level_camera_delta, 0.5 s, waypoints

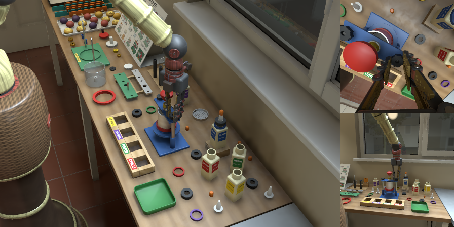R 23 967 1160, 0 100 0, 82 0 -57, 26. Base. Camera 2001, 1 64 77, 100 -1 0

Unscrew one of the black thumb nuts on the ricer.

R500500500501454500495 B500500500
